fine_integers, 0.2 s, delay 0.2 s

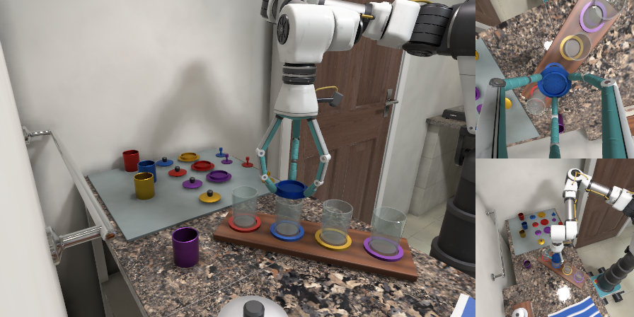R 511 -182 1039, 0 0 -100, 77 64 0, 62, tips 0 -38 199, 34 20 199, -31 18 199. Base. Camera 929 217 1310, -55 -76 -35, -81 58 1
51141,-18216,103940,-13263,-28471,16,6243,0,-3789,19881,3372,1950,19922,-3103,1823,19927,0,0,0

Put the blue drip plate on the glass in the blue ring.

51378,-18368,102517,-13263,-28471,9,4751,0,-3138,19772,2422,1420,19760,-2064,1254,19734,-2,4,-1
